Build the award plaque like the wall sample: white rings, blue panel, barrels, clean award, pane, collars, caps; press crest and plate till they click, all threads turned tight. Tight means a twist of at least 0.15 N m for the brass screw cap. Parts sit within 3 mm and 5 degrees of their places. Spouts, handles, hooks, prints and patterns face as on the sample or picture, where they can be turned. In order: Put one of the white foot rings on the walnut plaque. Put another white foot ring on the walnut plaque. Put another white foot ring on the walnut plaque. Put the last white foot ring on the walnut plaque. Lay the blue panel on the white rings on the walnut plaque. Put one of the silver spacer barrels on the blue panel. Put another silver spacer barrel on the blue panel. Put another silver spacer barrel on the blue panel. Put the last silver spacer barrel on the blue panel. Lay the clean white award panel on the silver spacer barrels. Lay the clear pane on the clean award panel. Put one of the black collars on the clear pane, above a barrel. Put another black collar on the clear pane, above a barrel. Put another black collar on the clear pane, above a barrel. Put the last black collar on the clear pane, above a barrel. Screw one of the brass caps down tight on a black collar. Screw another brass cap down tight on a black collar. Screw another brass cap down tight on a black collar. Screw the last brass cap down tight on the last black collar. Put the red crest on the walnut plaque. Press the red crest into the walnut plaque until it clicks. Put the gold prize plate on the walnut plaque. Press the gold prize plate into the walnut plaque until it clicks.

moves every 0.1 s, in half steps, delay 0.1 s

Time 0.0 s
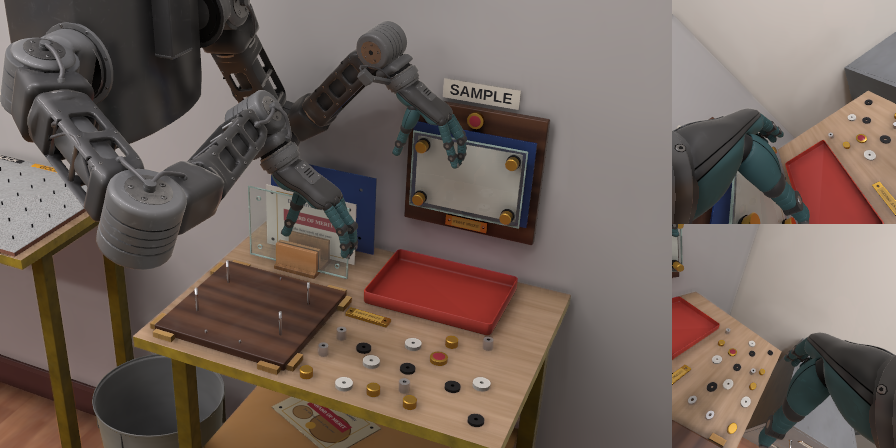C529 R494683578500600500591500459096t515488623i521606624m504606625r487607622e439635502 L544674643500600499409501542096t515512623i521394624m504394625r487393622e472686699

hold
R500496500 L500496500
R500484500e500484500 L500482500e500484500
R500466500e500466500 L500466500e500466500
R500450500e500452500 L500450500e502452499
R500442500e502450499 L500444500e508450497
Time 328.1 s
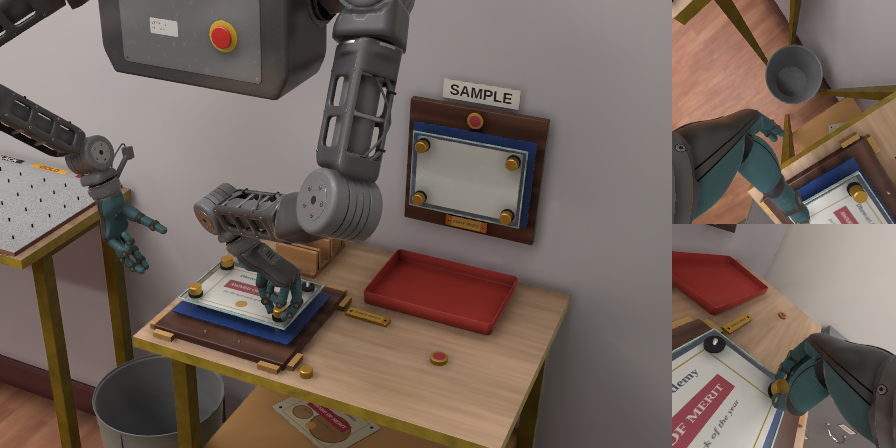C529 R476735603500600498593499464016t516530624i524561625m506560625r490543555e502652547 L410730650579549463545413479096t515512623i524394624m506394625r490459566e332621621

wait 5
R504502502503500500500t502509498i499495499m500496499
R511504501503498500500t500502500i500499500m500499500
R525504516501484502500t500499500i500502500m500502500
R541504531501470502500t500498500i500505500m500505500
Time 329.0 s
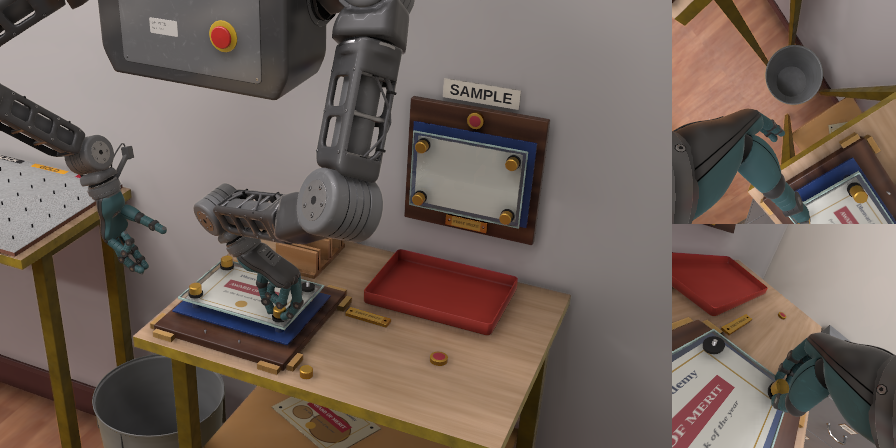C529 R476735603500600500593500464017t515528624i524561625m506559625r490543555e503652546 L410730650579549463545413479096t515512623i524394624m506394625r490459566e332621621

R557502525500460500500t501497499i500509500m500510500r500500501e549498488
R554500499500458500500t501498499r500499505e553486470
R525500473500458500500t500499500
R496500468500458500500m500502500r500499505
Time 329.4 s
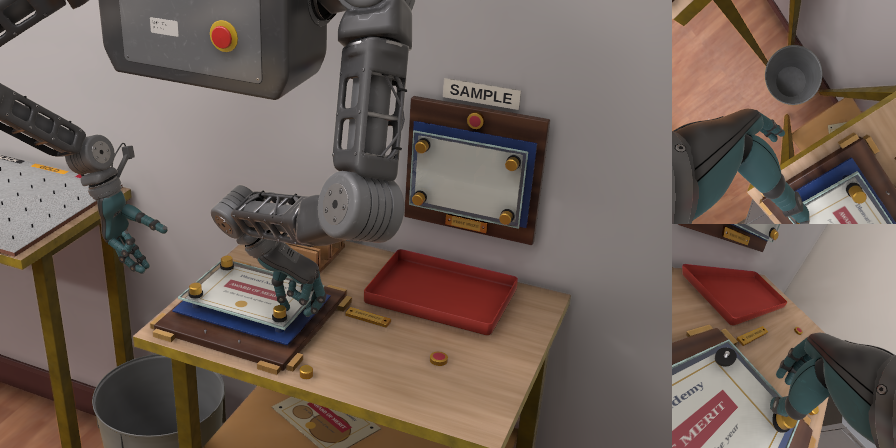C529 R485736606500600499599500486030t516523624i524568625m506568625r490543557e511652544 L410730651579549463544413479096t515512623i524394624m506394625r490459566e332621621

R472500473500458500500t497500500r500499505
R462502484500456503500t496496501r500499505
R458502504500456503500t496491501
R461502525501458502500t499487502r500499502
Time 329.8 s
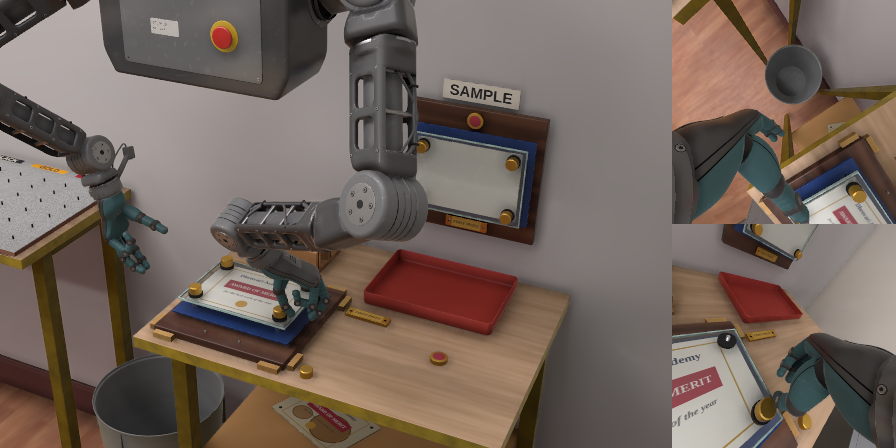C529 R484735601500600499599500515022t514533622i524570625m506570625r490541564e518650541 L411730650579549463544413479096t515512623i524394624m506394625r490459566e332621621

R474500542501458502500t502490502
R492500549503458500500t506494501
R513500540500458500500t507500501
R528500527500460500500t506505500e561500514
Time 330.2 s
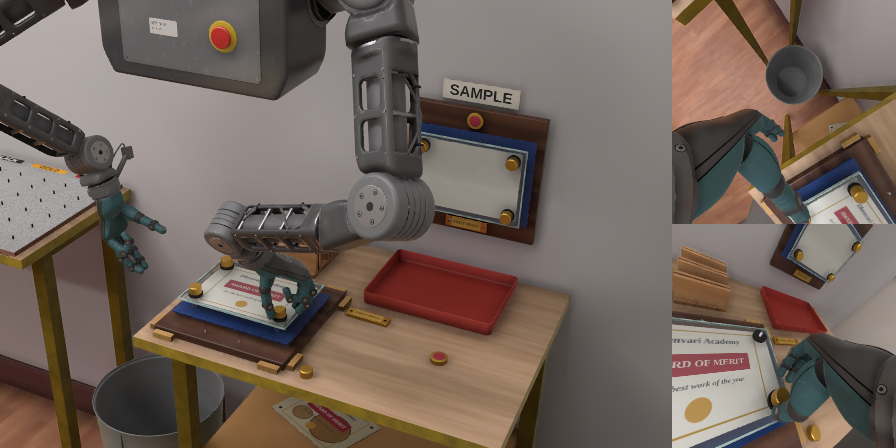C529 R478735606499600500590501543040t511515625i524570625m506570625r490540566e522651544 L410730650579549463545413479096t515512623i524394624m506394625r490459566e332621621

R530500507500460500500t503510499e569492508
R527500492502458499500t500513499
R513502477502458499500t494515499
R500502470499456498500t489515499
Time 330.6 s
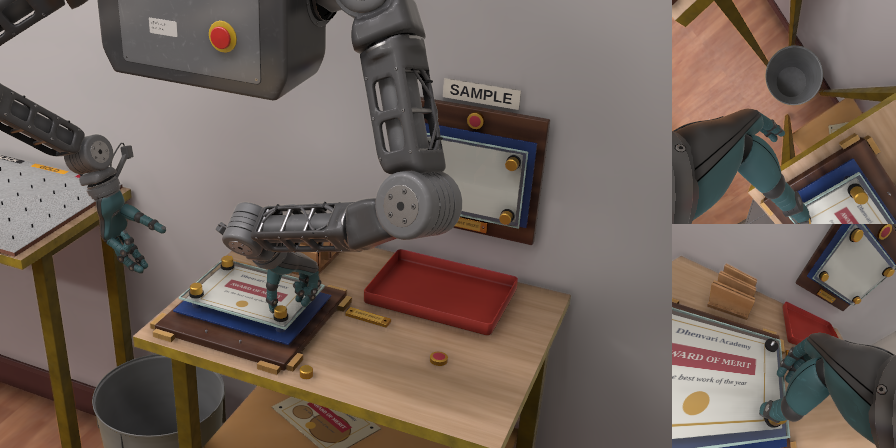C529 R481735609499600500575501566040t528514625i524570625m506570625r490540566e533650545 L410730651579550463545413479096t515512623i524394624m506394625r490459566e332621621

R483504475499456498500t485510499
R476504485498456497500t482504499
R476504501499456498500t480499500
R481502517499456498500t480496500
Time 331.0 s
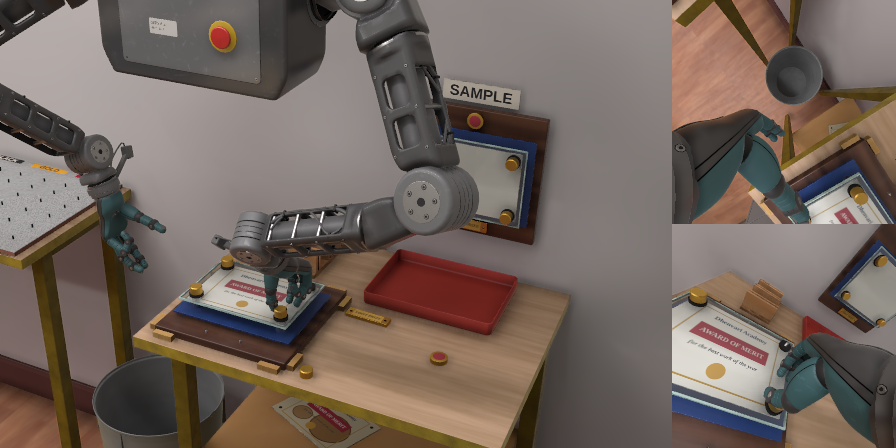C529 R477735607499600500554500584023t527531623i524570625m506570625r490540566e538649546 L410730651579549463545413479096t515512623i524394624m506394625r490459566e332621621

R496502531500456500500t482497499
R510502533500456500500t486497499e548498534
R526502521500456500500t489500499
R536502508500458497500
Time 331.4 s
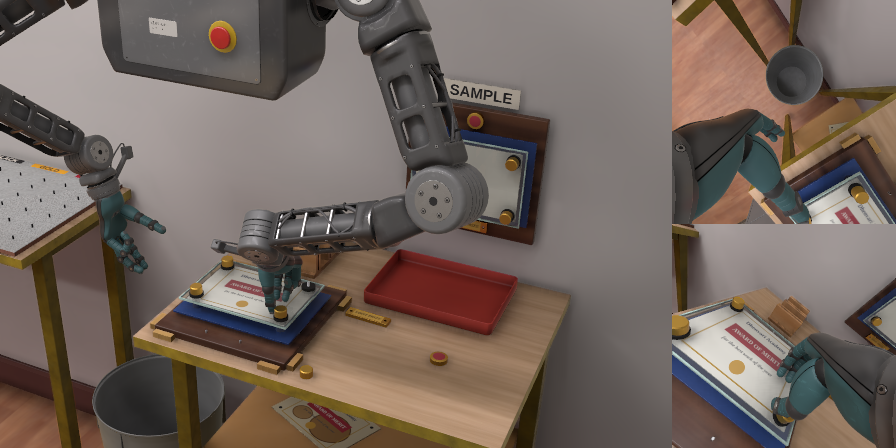C529 R474735611498600500528501596031t514523624i524570625m506570625r490540566e544649550 L409730650579550463545413479096t515512623i524394624m506394625r490459566e332621621

R532504483499456498500
R512502466498458501500t495495500
R492500466501460502500t507497501
R484500469500466500500t510500501
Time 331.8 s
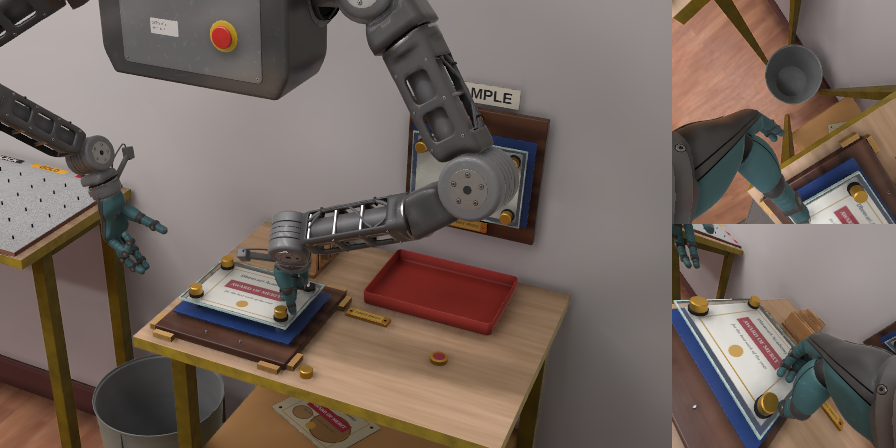C529 R479736609499600499499501600029t504525623i524570625m506570625r490540566e555645553 L410730650579549463544413479096t515512623i524394624m506394625r490459566e332621621

R481500469500476500500t510507500i500497500m500497499r500500499
R485500477500486500500t507516497i499493499m500493498r500500497
R490500487t505524493i499489497m500490496
R496500498t502497501i500501500m500501501r500500501
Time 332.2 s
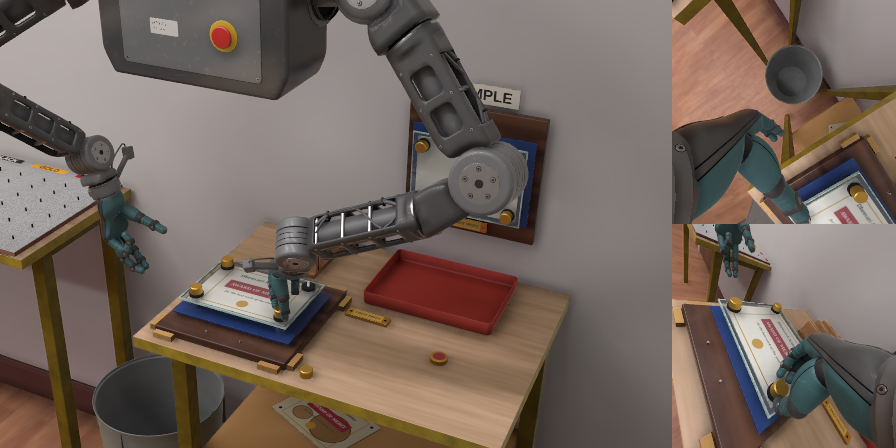C529 R476735603500600500481500598023t513528624i524567625m506567624r490540565e557643553 L410730650579549463545413479096t515512623i524394624m506394625r490459566e332621621

Rt502492502i501505501m500504502
Rt502492502i500506502
Rt501496501i500502501
Rt499500500
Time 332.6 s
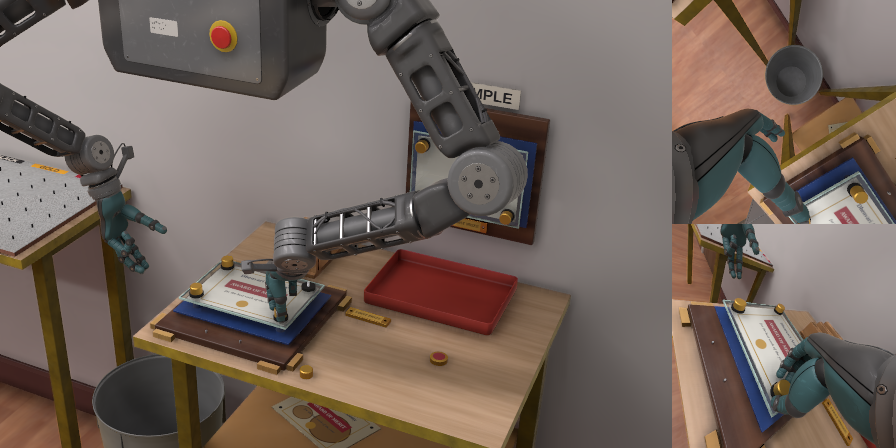C529 R475735603500600500481500598028t516525625i524568625m506568625r490540566e557643553 L410730650579549463545413479096t515512623i524394624m506394625r490459566e332621621

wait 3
R503500500t500506500i500494500m500495500
R504500502
Rt500506500i500493500m500495500
Rt500500499i500495500m500495500
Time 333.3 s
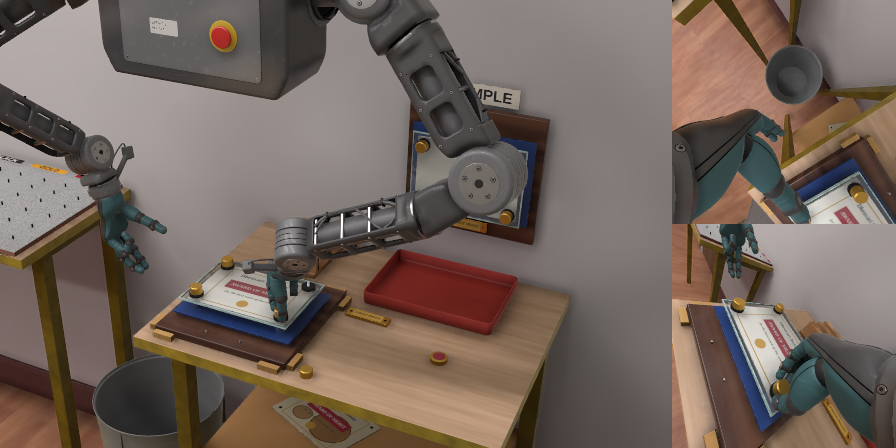C529 R476735603500600500481500598021t515529625i524564626m506565625r490540566e557643553 L410730650579549463545413479096t515512623i524394624m506394625r490459566e332621621

R501500502500502500500t500507498i500496499m500497499
R501500502500504500500t502522493i498491496m500492496r500500498
R500500500500518500500t504535486i497485494m499487493r500500497
R501500502500534500500t504539481i497482492m499484491r500500497e474510489
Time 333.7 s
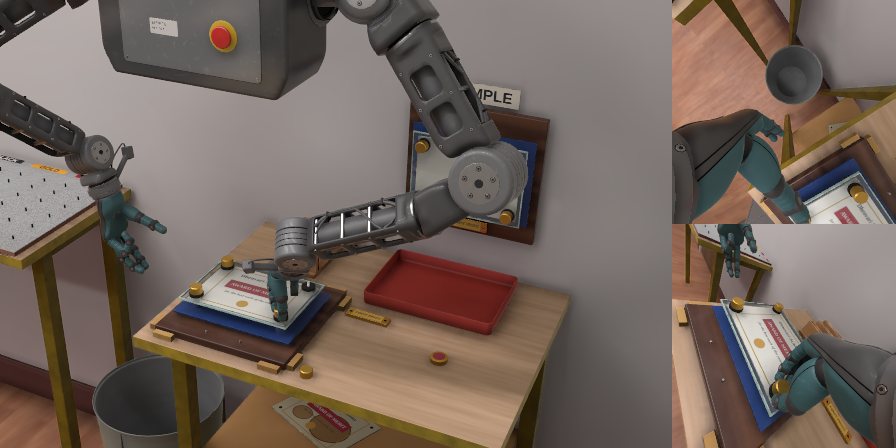C529 R476736603500600499482501598016t515530624i524560625m506562625r490540565e557643552 L410730650579549463545413479096t515512623i524394624m506394625r490459566e332621621

R501500502500556500500t504540480i497481492m499482491r500500497
R500498503500572500500i496480491r500500497
R500498503500584500500t505538481i496481492r500500497
R501498504499584498500t507535483i497482493m502484492r500501497e420522478
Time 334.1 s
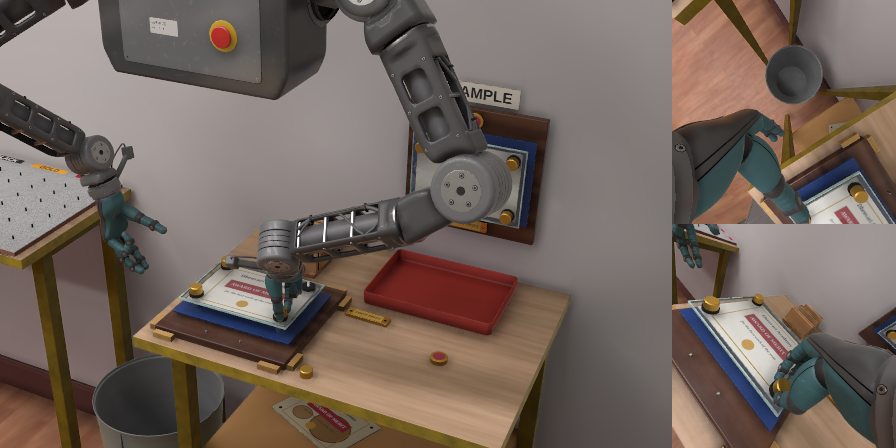C529 R476736603499600499516501599013t513533624i524560625m504561625r490540561e549646548 L410730650579549463545413479096t515512623i524394624m506394625r490459566e332621621

R502498503499568498500t507533484i497484493m502485492r500501497
R501498502499550498500t507531486i495487494m501486493
R501498502500528500500t507528488i496488495m499488494r500501498
Rt508527489i497488495
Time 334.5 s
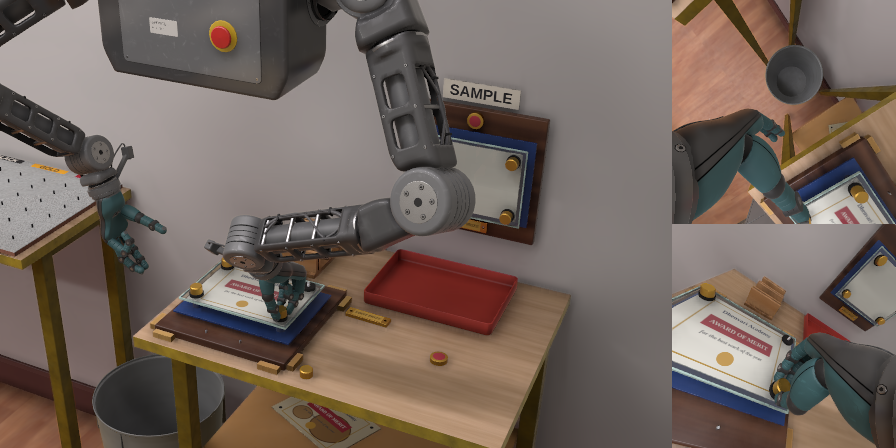C529 R476736603499600500560501580013t512532624i525559625m506562625r490541558e535649545 L410730650579549463545413479096t515512623i524394624m506394625r490459566e332621621

Rt507519493i498491497m500491496r500501499
Rt507521492i497490496m501490496r500501499
Rt506525490i497488495m501489495
R500498503500500500500t506530487i496485494m500487494
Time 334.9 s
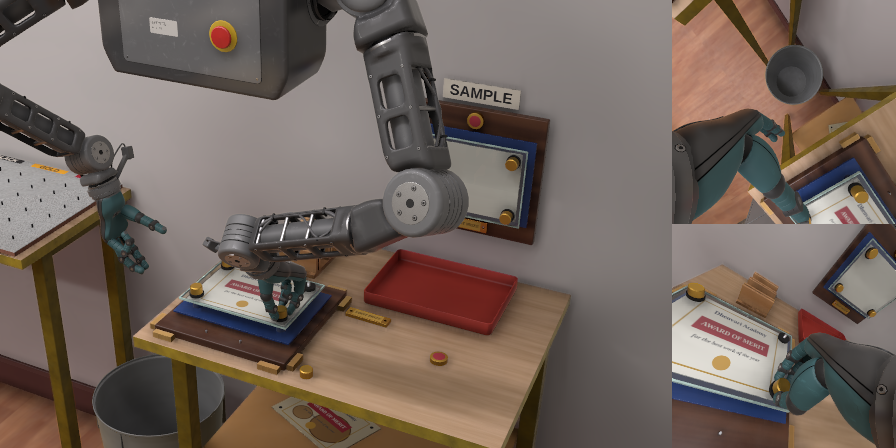C529 R476736603499600500564501577014t514532624i525560625m506562625r490542556e534649544 L410730650579549463545413479096t515512623i524394624m506394625r490459566e332621621

Rt506532486i496484494m499486494
R500498503500504500500t506535484i496482493m499484493
R501498502500518500500
R498498501500536500500t506534485m501485493
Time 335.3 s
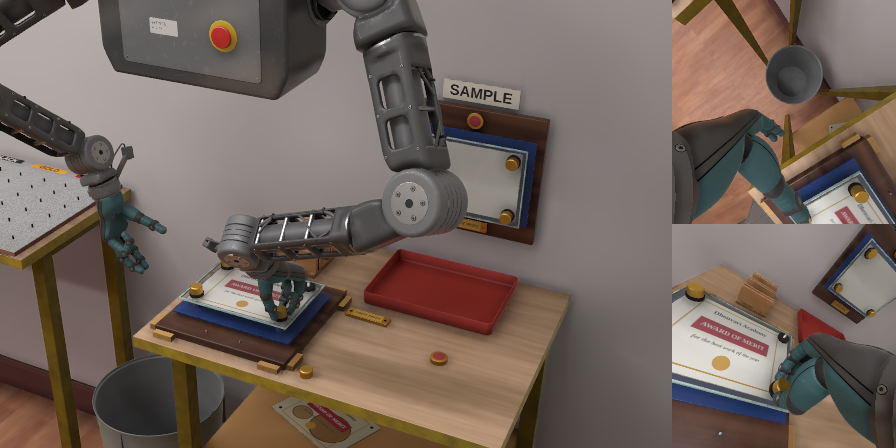C529 R476736603500600500564500576014t515532624i524560625m505561625r490543556e533649544 L410730650579549463545413479096t515512623i524394624m506394625r490459566e332621621

R498498501498554501500t506533485i497484493m501486493
R498498501498566501500t505528488i497486494m500488494
R498500501500572500500t505528489e429508499
R498498501500568500500t505525490i496488495m499489495
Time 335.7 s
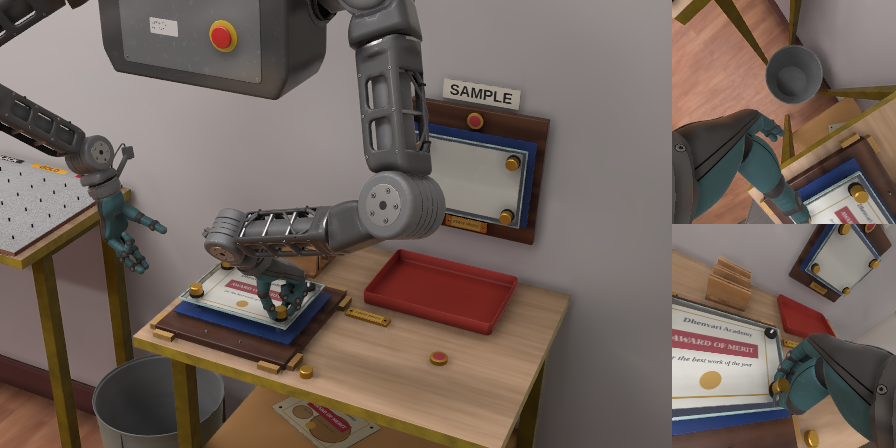C529 R476736603500600499586501551014t515532624i525560625m506562625r490543556e523650543 L410730650579549463545413479096t515512623i524394624m506394625r490459566e332621621

R498498501500556500500t506522492i497489496m500491496
R500498500498540501500t506523491m500490495
R500498500498520501500t505521492m501491496
Rt504522492i497487496m501490496
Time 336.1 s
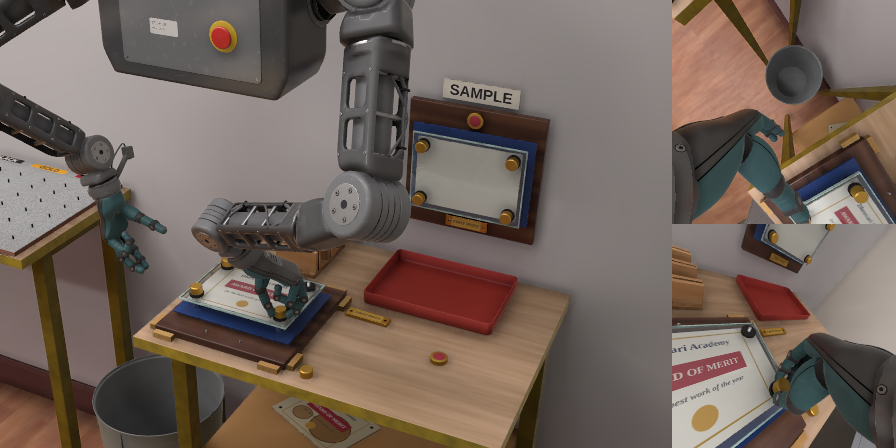C529 R476736603500600500599500514014t515532624i524561625m505562625r490543556e511651543 L410730650579549463545413479096t515512623i524394624m506394625r490459566e332621621

Rt504524491i497486495m500490495
hold
Rt504523491
hold
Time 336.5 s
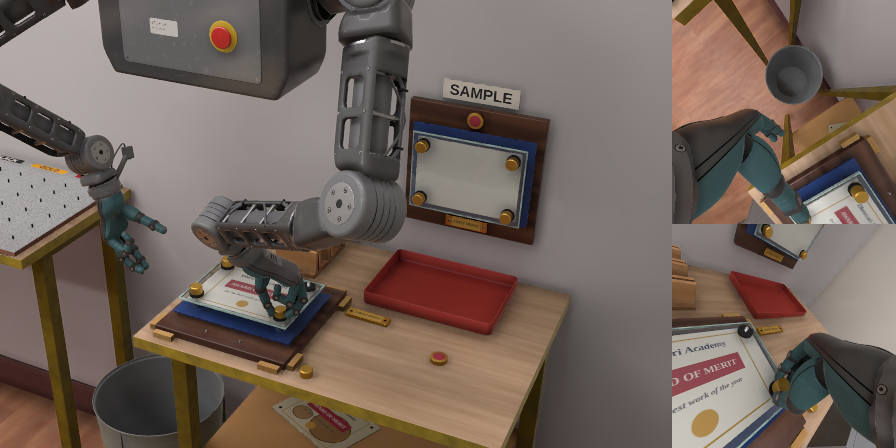C529 R476736603500600499599501511014t516532624i524561625m505562625r490543556e511651543 L410730650579549463545413479096t515512623i524394624m506394625r490459566e332621621

hold
hold
R500496503
hold
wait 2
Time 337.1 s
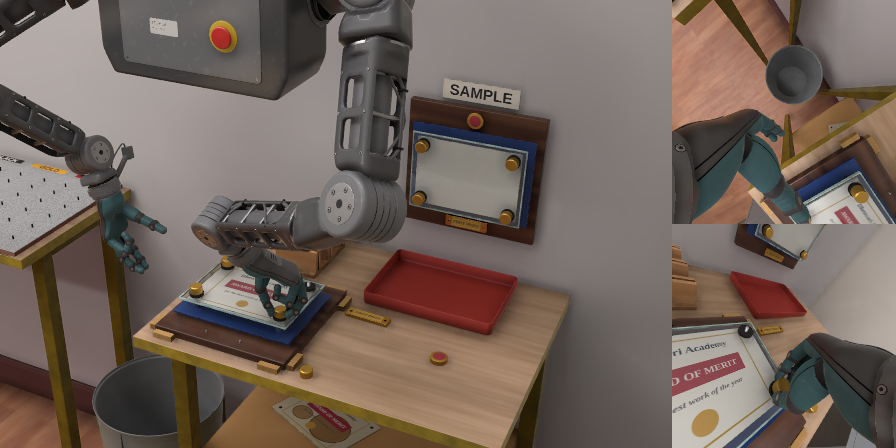C529 R476736603500600499599501511014t516532624i524561625m505561625r490543556e511651543 L410730650579549463545413479096t515512623i524394624m506394625r490459566e332621621

Rt503524491
R501498502500502500500t504528488i496483493m501488494
R501498502500514500500t505531486i496482492m500486493
R500496503500528500500t505533485i496481492m500485493
R500496503500550500500t505532486i497482492m500486493
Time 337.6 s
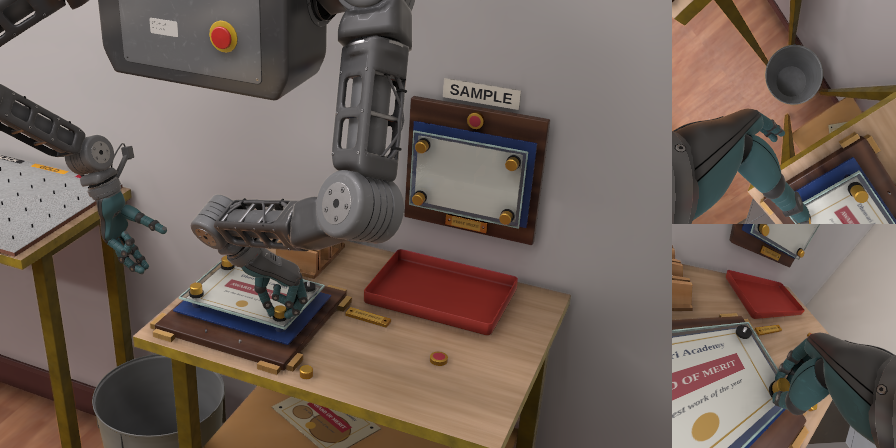C529 R476736603500600499600500506014t515532624i523561625m505561625r490543556e510651543 L410730650579549463545413479096t515512623i524394624m506394625r490459566e332621621

R498498501500568500500t504524491i498486495m501489495e444498510
R498498501500578500500t505527489i498485494
R498498501500578500500t505529488i498484494m500487494
R500498500500568500500t506532486i497483493m500486493
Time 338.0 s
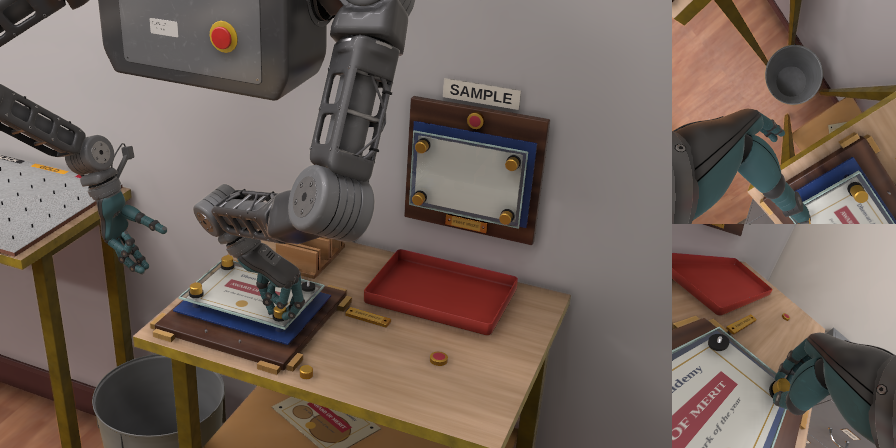C529 R476736604500600499592500461014t514532624i523561625m506562625r490543556e499651545 L410730650579549463545413479096t515512623i524394624m506394625r490459566e332621621

R500496500500552500500t506531487
R500496500500530500500t505525490i497485494m500488494
Rt505521493i498488496m500490496
hold
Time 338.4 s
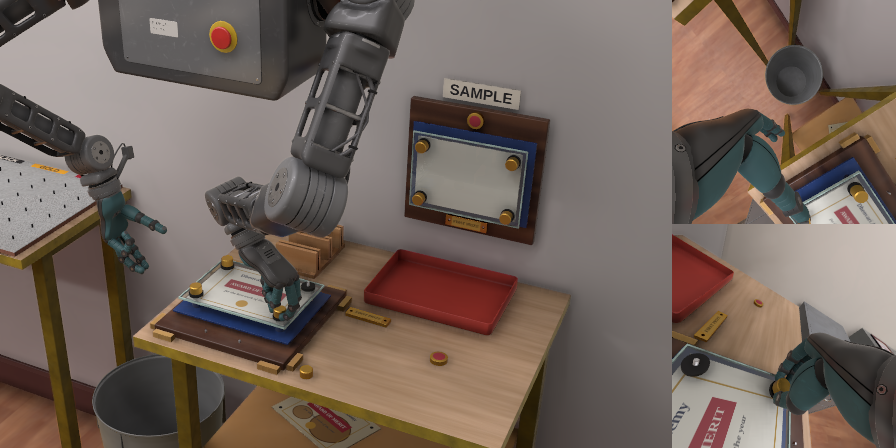C529 R476736604500600499575500434014t514532624i524560625m506562625r490543556e490649547 L410730650579549463545413479096t515512623i524394624m506394625r490459566e332621621

Rt505521493
hold
Rt504519493m500491496
hold
R501498502t504517494i497489496m500492496
Rt501507498i499496498m500497498
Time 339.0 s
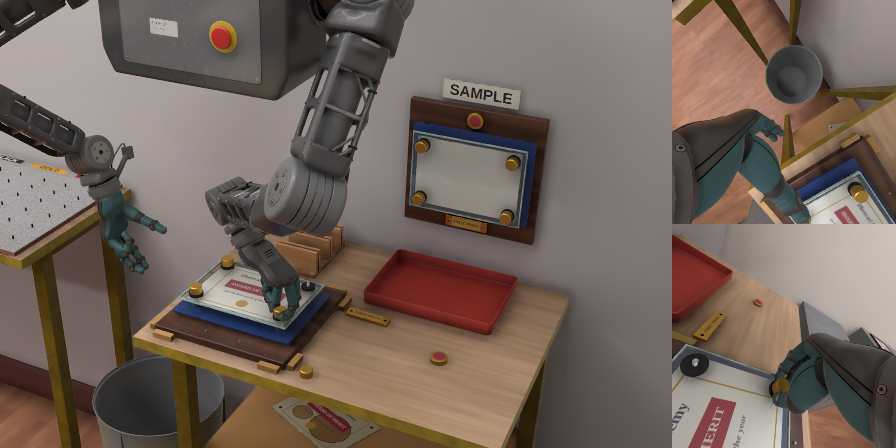C529 R476736604500600499576500434014t515532624i524561626m506562625r490543556e490649547 L410730650579549463545413479096t515512623i524394624m506394625r490459566e332621621

Rt500499500i500501500m500501500
Rt500497500i500503500m500503500
Rt500496500i500504500m500505500
R500498500500484500500t500493500i500508500m500507500r500499504
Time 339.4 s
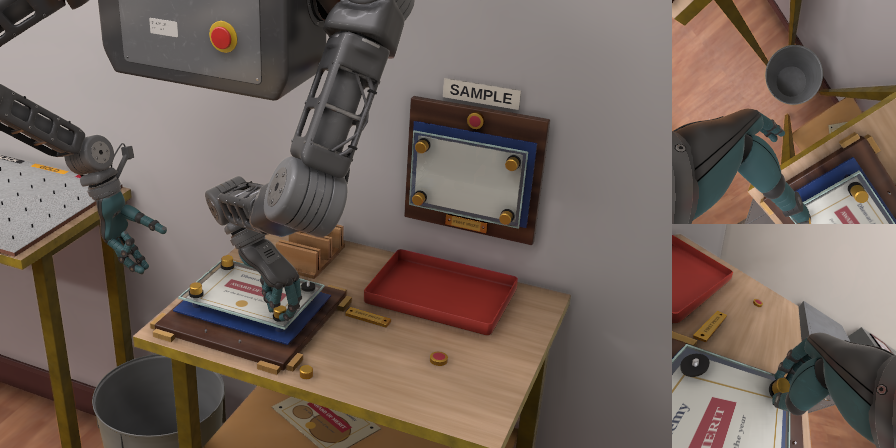C529 R476735604500600499575500434019t515530624i525563626m506564625r490543556e490649547 L410730650579549463545413479096t515512623i524394624m506394625r490459566e332621621

R499500498500462500500t500495500i500506500r500497506
R500500497500432500500i499503500m500501500r500498508e560510487
R502502499501408502500
R503500500501394502500r500500504
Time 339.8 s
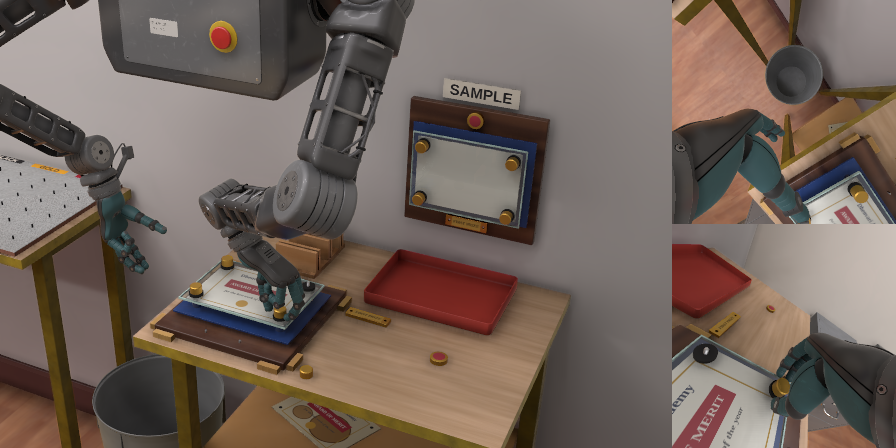C529 R475735604500600499589500454031t515524624i524570625m506571625r490540562e495650546 L410730650579549463545413479096t515512623i524394624m506394625r490459566e332621621

R502500499500392500500
R499500498500392500500e606502494
R500500500500392500500t500501500
R502500499501392502500
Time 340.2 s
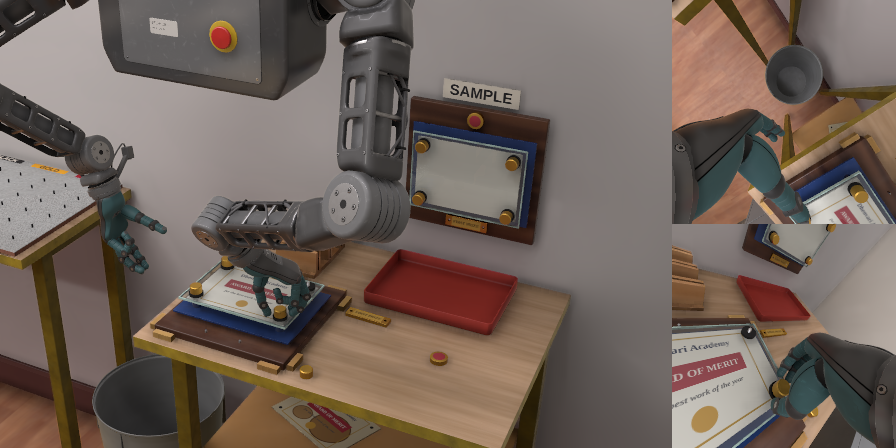C529 R476735604500600499596500526031t514524624i524570625m506569625r490540566e515651543 L410730650579549463545413479096t515512623i524394624m506394625r490459566e332621621

R502500499501394502500t500503500i500496500m500497500
R502500499501408502500t501507500i500493500m500494500e599486518
R501500502500430500500t501514497i499493498m500494498r500500499
R500500503500460500500t500504500i500494500m500495500r500500501
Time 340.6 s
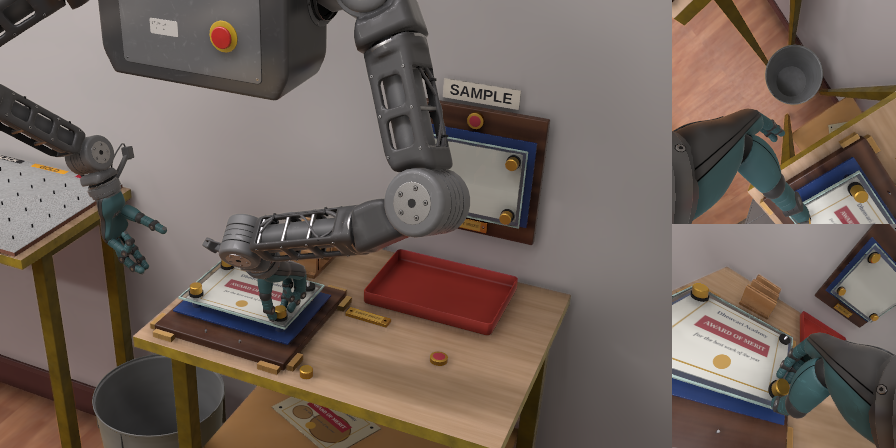C529 R476735603500600500555500583024t515527624i524566626m506566625r490540566e536649545 L410730650579549463544413479096t515512623i524394624m506394625r490459566e332621621

Rt500498500i500498500
Rt501511497i500496499m500496499r500500499
Rt503529489i498489496m499490495r500500497
R500500500t505542479i497483492m499484491
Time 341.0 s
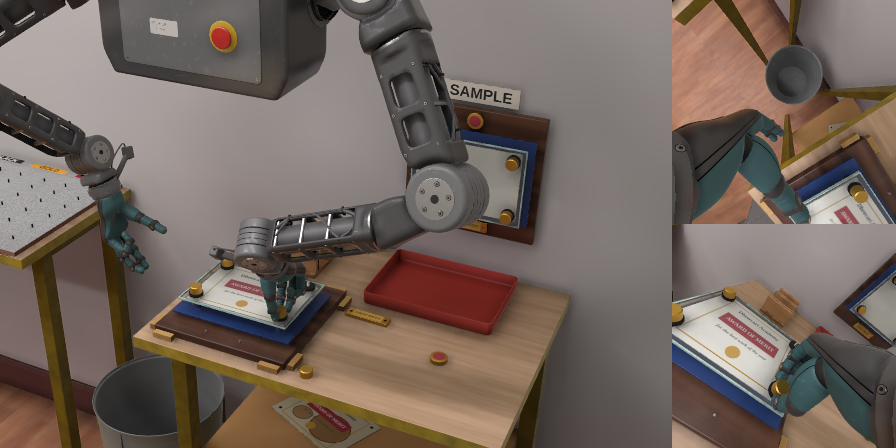C529 R476735603500600500540500592018t516529624i523562625m506562625r490540566e542648546 L410730650579549463545413479096t515512623i524394624m506394625r490459566e332621621

R501500502501504502500t504539480r500500497
R501498502501516502500t504539480i498481492m499482491r500500497
R502498503500532500500r500500497
R501498504500554500500r500500497
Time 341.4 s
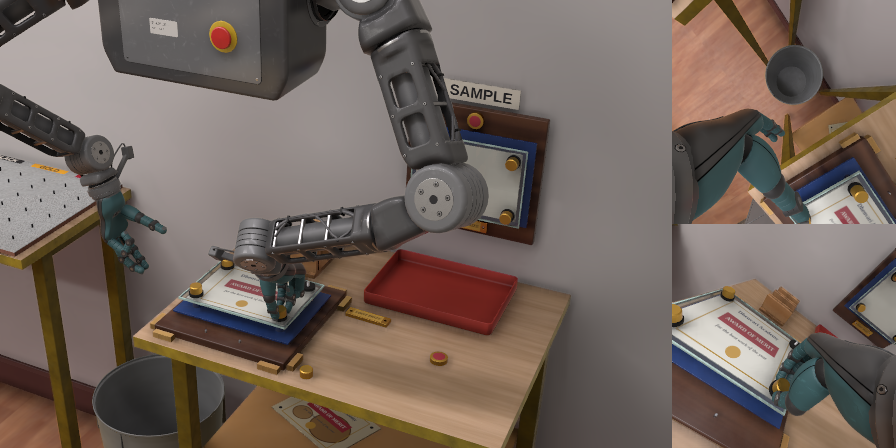C529 R476735603499600500543500590014t516532624i523561624m506561624r490540562e541648546 L410730650579549463545413479096t515512623i524394624m506394625r490459566e332621621

R501498504500572500500
R501498504500582500500m501485493r500501497e416514492
R501498504499584498500
R501498504499572498500t507537481i495483493
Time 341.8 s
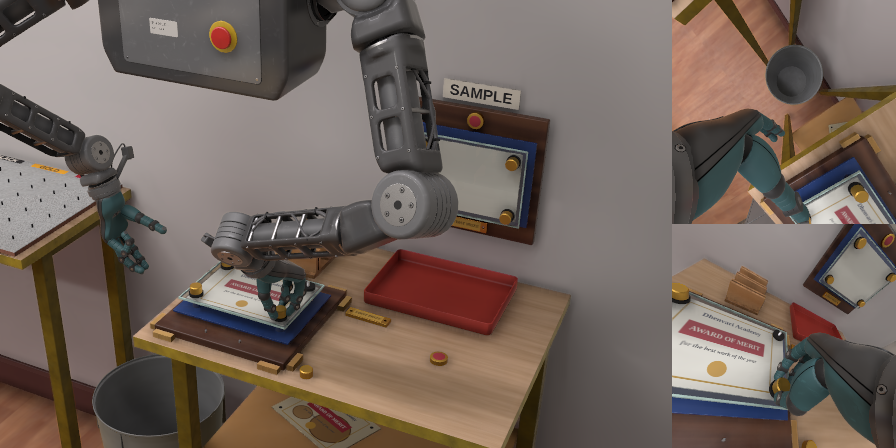C529 R475736603499600500577501564012t513533623i526560624m504560623r490541558e528650543 L410730650579549463545413479096t515512623i524394624m506394625r490459566e332621621

R502498503500558500500t507536482m501486493r500501499
R502498503502534499500
Rt508535483i495484493r500501499
R501498502500504500500r500501499
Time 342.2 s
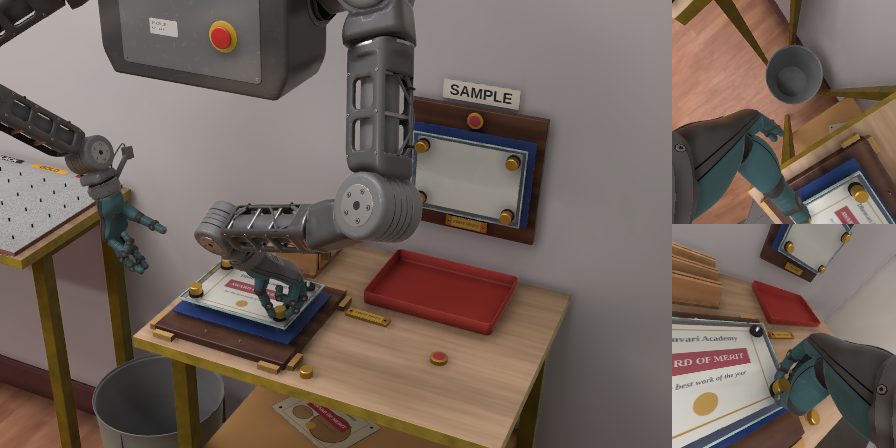C529 R475736603499600500596501529012t513533623i525560624m504560624r490542556e516651543 L410730650579549463545413479096t515512623i524394624m506394625r490459566e332621621

Ri496483493
Rt507537482i497481493m501485493
Rt507537481i498480492m501485492
hold
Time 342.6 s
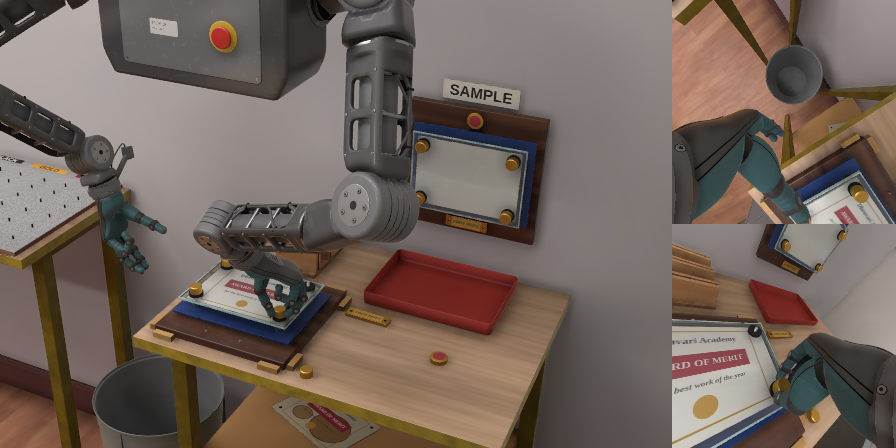C529 R475736603499600500596501527013t514533623i523562625m504560624r490543556e515651543 L410730650579549463545413479096t515512623i524394624m506394625r490459566e332621621

Rt506536482
R502498503500512500500t506535483i494482492m502486493
R501498504500526500500t506534484
R499498506500550500500t506533485m501487494e454502510
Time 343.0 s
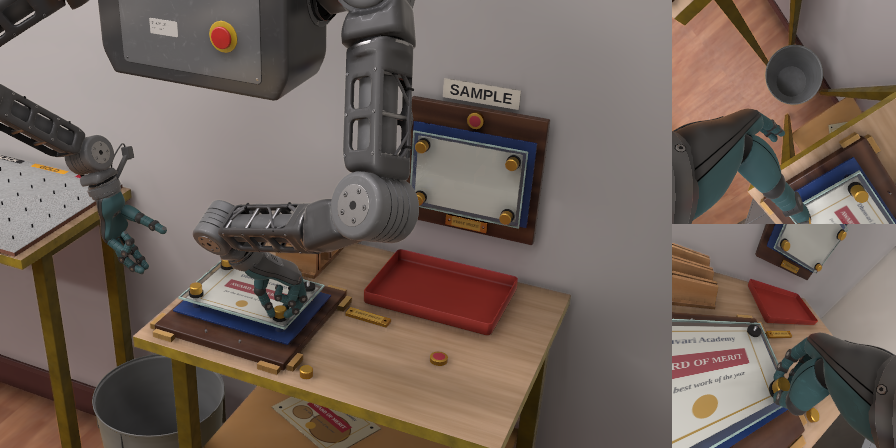C529 R475736603499600500597501525012t515533623i525561625m504560624r490543556e515651543 L410730650579549463545413479096t515512623i524394624m506394625r490459566e332621621

R499498506500570500500
R499498506500582500500
R498498504500584500500t506534483i498481492
R500498503500574500500
